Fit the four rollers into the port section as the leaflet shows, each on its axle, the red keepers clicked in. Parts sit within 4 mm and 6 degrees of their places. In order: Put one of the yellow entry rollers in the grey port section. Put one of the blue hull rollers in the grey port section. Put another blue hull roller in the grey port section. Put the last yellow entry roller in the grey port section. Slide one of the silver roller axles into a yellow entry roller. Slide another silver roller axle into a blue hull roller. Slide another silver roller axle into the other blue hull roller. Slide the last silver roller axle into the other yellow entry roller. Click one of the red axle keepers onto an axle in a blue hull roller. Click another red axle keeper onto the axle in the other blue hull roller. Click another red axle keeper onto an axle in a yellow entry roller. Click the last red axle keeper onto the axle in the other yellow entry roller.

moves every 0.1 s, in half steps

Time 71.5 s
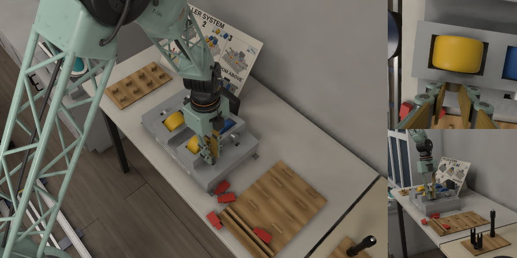C556 R525741393513598485575500566024e473557359

R500500500499500498520
R502500499
R502498499500500500500
hold
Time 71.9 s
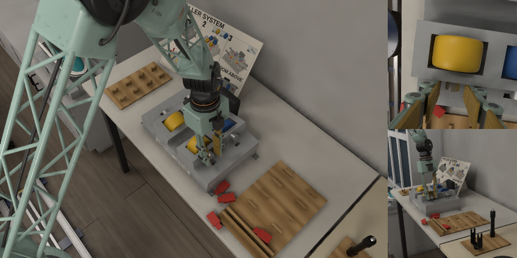C556 R525740393514598484575500566044e473557359

hold
hold
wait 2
R501492497
R502480495
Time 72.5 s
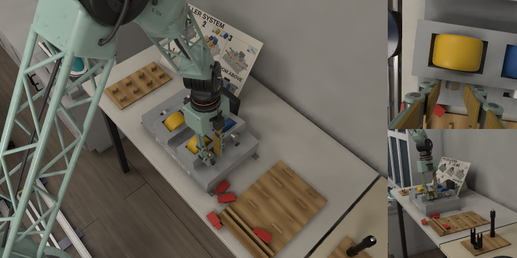C556 R525739393514598484575500566045e473557358

R501464488496502497500
R501456479493504495500
R496466457487508493500
R488486432485510488496
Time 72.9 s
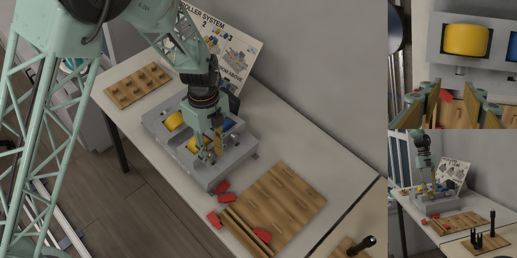C556 R525732385517596478578500562045e468552354

R481514411482512482500
R476534397481512481500
R480550400483510480500
R482556408487508480500
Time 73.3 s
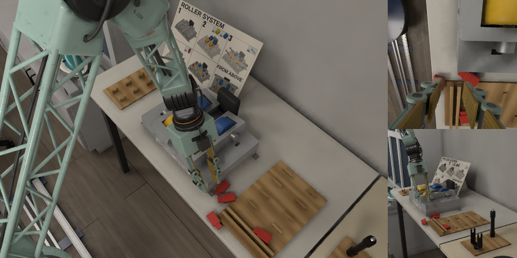C556 R521739364528590467583495556041e468553356

R487560421491506482500
R493564434494504485500
R498554456497504490500
R497534477499502494500
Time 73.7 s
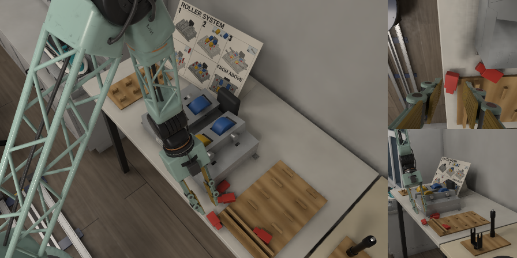C556 R519751352535586464583488554041e475562364

R500516491
hold
hold
hold
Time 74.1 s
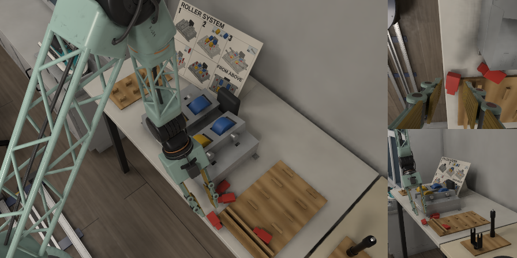C556 R519752352536586464583488554041e476563366

R503508496
R505516493
R512528489
R515534486
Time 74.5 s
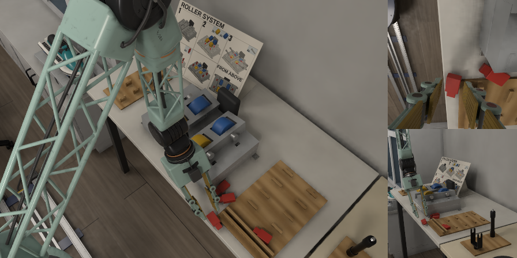C556 R521757350536586464583488554041e479566368

R515534486
R510526488
R507516492
R504510495
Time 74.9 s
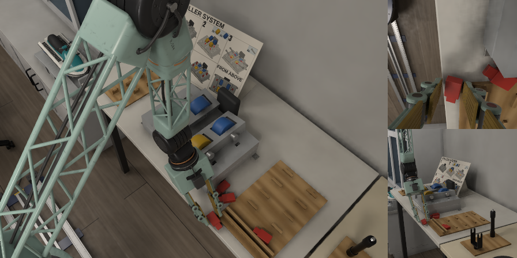C556 R523762348536586464583488554041e485572370

hold
R500500500
hold
R500500500500500500479
hold
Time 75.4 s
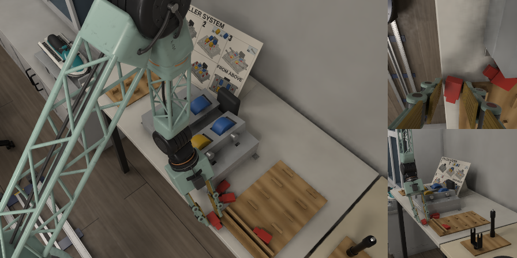C556 R524762348536586464583488554041e486572370

hold
hold
hold
hold
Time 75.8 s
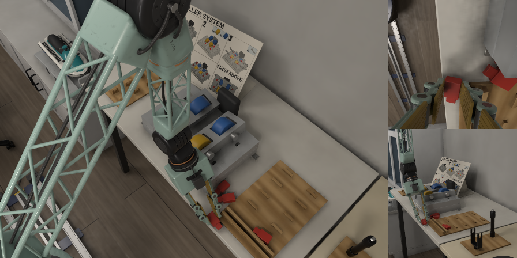C556 R524762348536586464583488554030e486572370

R499490503
R495476507501504497500
R487448518505516488500
R481424532510530475500
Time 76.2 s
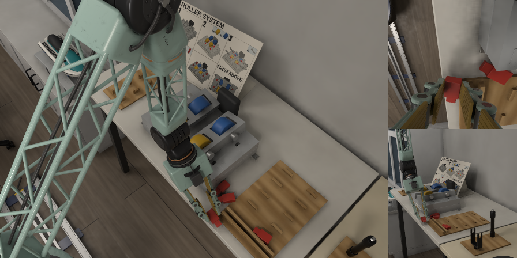C556 R522757350537585464585483549030e480567368

R469412554516542465500
R463412573518550457500
R458418585522554455500
R455426593524554454500
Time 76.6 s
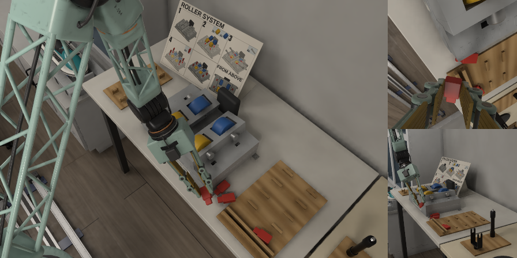C556 R516739362547580462588456518030e458557369

R454432598528554454500
R452436603530552453500
R449440607533552454500
R448446610534552453500
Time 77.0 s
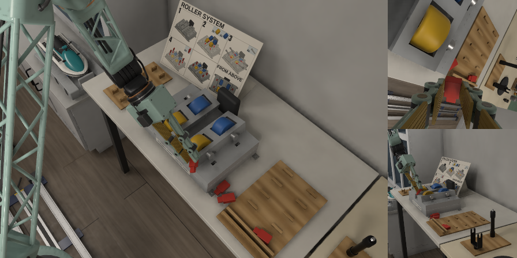C556 R504723386558570457562429467030e440556376

R448450612536550452500
R447456615539548453500
R449466619539546453500
R449474619540546455500
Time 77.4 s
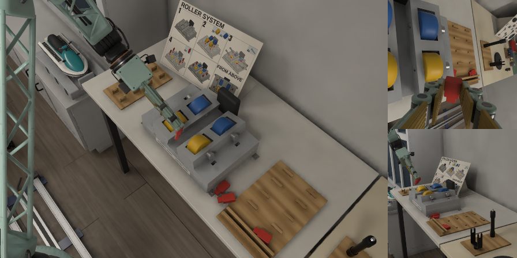C556 R492712411563562454517431430030e427561386

R446488622542546454500
R447502620542544454500
R451528615542540454500
R457550601541538457500
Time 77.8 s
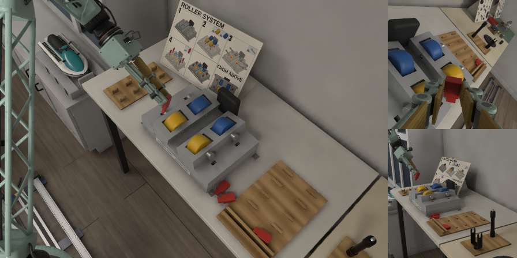C556 R481712436565556449470457415030e419576402

R470572576538534460500
R481584550535530467500
R493580526529522474500
R500566509523516479500
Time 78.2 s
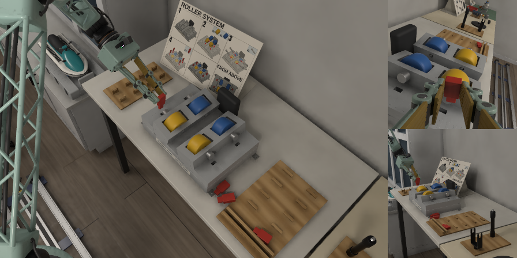C556 R476728448566551446442489419030e415595418

R501548502518512486500
R501532502512508494500
R500516500507504496500
R500506500
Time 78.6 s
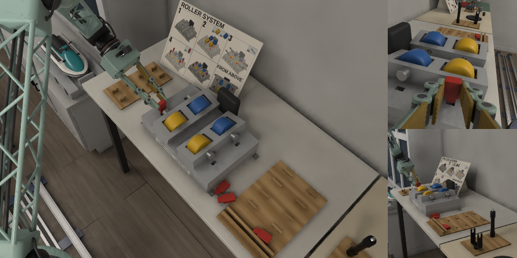C556 R476736448567551446436502423030e416600421

R500502500
hold
hold
R500502500501500502500
R500504500
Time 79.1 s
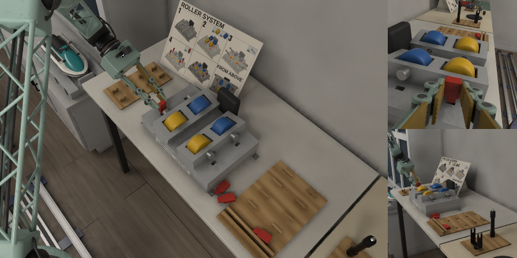C556 R476736449567551446436502423030e416600421

R500508500
R500514500
R500518500
R500522500
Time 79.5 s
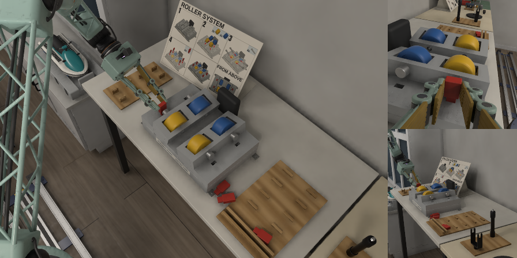C556 R476738448567551446436502423030e416601422

R500530500502500504500
R500536500
R502534499504498507500
R504522498503496505500
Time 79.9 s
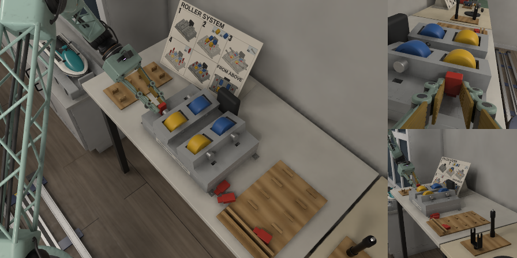C556 R476742449566551445435501424030e416605424

hold
hold
hold
R502498499501498502500
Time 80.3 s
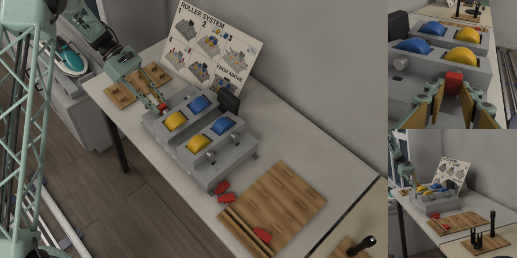C556 R476743449565552445435501424030e417605424

R502490499500500500500
R502474499
R500460500499496498500
R499462498
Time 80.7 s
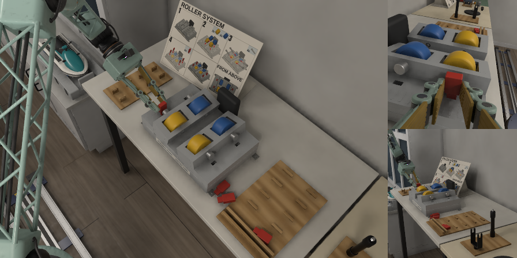C556 R476739449565553445435501424030e417601422

R497478499
R500492500498500496500
R500498500
hold
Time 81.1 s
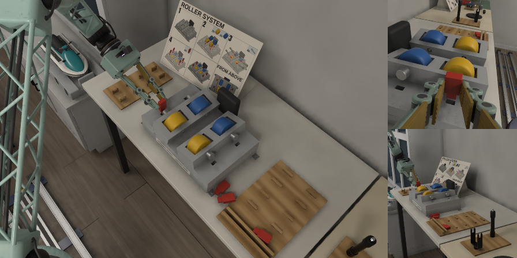C556 R476736449566552446436501423030e416599421

hold
R500490500
R500482500499500503500
R497474504495500512500
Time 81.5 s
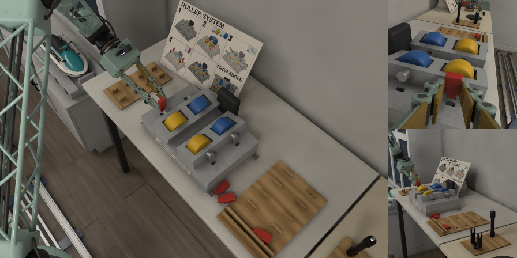C556 R476734449566552446436501423030e416598420

R496474509489500522500
R491486518480498540500
R488504524472496555500
R485520528473494566500
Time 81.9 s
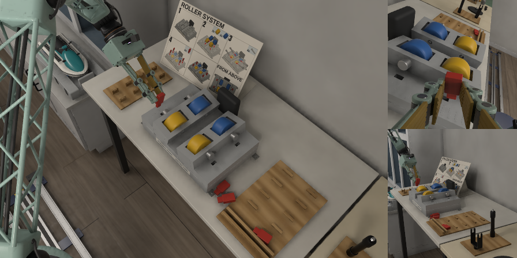C556 R474730452552560440442473423030e421597419

R486530530478492570500
R487532527485488571500
R487534527492486572500
R486536525500484574500
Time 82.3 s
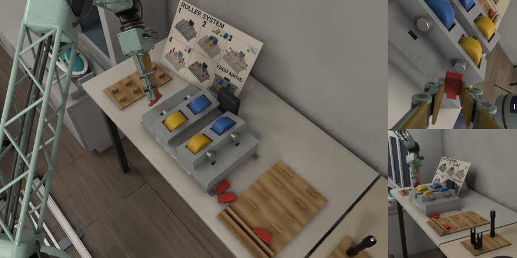C556 R470737458524571434473439425030e434605422

R488538524504484574500
R489538522512482572500
R487538523519482571500
R487536523527480569500
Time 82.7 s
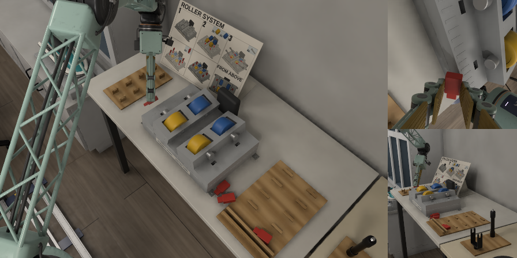C556 R467745463493579439518441421030e447610422

R490540523532478567500
R491542518538478561500
R492542515545478558500
R493540513549480551500
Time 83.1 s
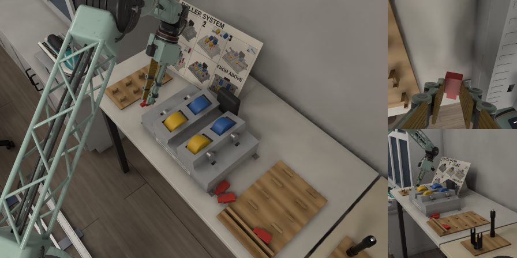C556 R465753468466583456554479418030e460611418

R497536511546484542500
R499532507534488527500
R501526502522494516500
R498522501510498506500
